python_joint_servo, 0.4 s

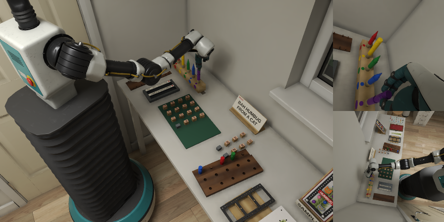R joints 48 8 50 31 -72 -47, 644 -233 918, -1 0 -100, 77 64 -1, 10, tips 16 33 124, 24 59 125, 6 57 126, -10 43 56, -22 42 51. Torso joints 439. Base. Camera -318 -895 1850, 48 47 -74, 64 -76 -7
arm.servo_j([0.830, 0.131, 0.872, 0.547, -1.258, -0.822])
arm.gripper.move(0.010)
arm.move_thumb(0.016, 0.033, 0.124)
arm.move_index(0.024, 0.059, 0.125)
arm.move_middle(0.006, 0.057, 0.126)
arm.move_ring(-0.010, 0.043, 0.056)
arm.move_little(-0.022, 0.042, 0.051)
torso.move(0.439)
base.move(0.000, 0.000, 0.000)

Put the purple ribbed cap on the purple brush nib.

arm.servo_j([0.834, 0.128, 0.836, 0.550, -1.227, -0.839])
arm.gripper.move(0.000)
arm.move_thumb(0.016, 0.045, 0.122)
arm.move_index(0.023, 0.054, 0.123)
arm.move_middle(0.006, 0.051, 0.123)
arm.move_ring(-0.010, 0.042, 0.056)
arm.move_little(-0.021, 0.041, 0.052)
